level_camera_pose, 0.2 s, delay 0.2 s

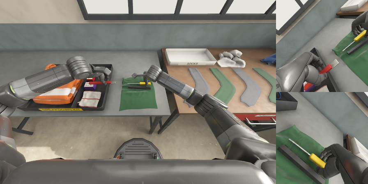R 61 539 462, 0 100 0, -7 0 100, 28, tips 15 25 125, 21 68 126, 4 68 125, -12 68 122, -28 71 110. L -205 441 392, 1 100 0, -11 1 -99, 12, tips 16 -31 124, 21 -58 125, 4 -58 125, -12 -56 122, -28 -54 109. Base. Head 0 52. Camera 559, 0 82 57, 100 0 0
R515635366500600500493500600028t500500500i500500500m500500500r500500500l500500500 L449610348501600500489501401012t500500500i500500500m500500500r500500500l500500500 B500500500 E500500

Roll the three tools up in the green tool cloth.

R515630366500600500494500600028 L449610348501600500489501401000t499472489i499515494m500511495r501503499
